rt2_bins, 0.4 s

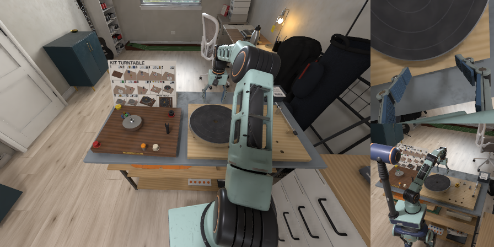R 662 -142 94, 0 -1 -100, 16 99 -1, 101. Base. Camera -2 125 640, 66 -9 -74, -14 -99 0

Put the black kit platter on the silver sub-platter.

0 124 129 101 128 128 128 69 128 128 128
